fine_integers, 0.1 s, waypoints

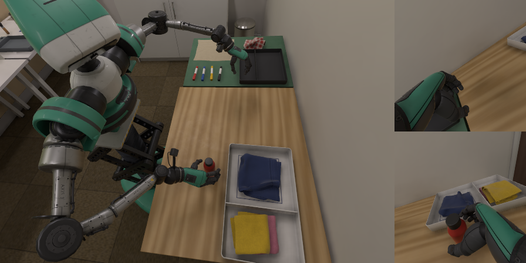R 446 -146 95, 34 71 -62, 90 -43 0, 74, tips 15 2 125, 20 91 126, 4 92 125, -12 91 121, -27 93 108. L 555 372 176, 7 -14 -99, -100 4 -7, 39, tips 15 -20 124, 21 -74 125, 4 -74 126, -13 -75 122, -27 -76 110. Base. Camera 530 -492 876, -17 55 -82, 98 15 -10
44595,-14599,9498,-20908,-13118,-10131,7399,1539,233,12463,2049,9094,12575,413,9170,12523,-1221,9143,12146,-2746,9301,10784,55519,37170,17595,21296,-22336,2296,3934,1467,-1969,12409,2124,-7402,12546,357,-7404,12556,-1283,-7454,12169,-2749,-7621,10951,0,0,0

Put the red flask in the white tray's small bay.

44684,-14474,9213,-21037,-13166,-10070,7119,1535,702,12452,2054,9052,12585,411,9132,12523,-1224,9033,12147,-2749,9235,10830,55521,37125,17603,21430,-22339,2305,3937,1478,-1884,12411,2118,-7319,12541,362,-7344,12550,-1279,-7434,12167,-2737,-7482,10949,0,-13,-1
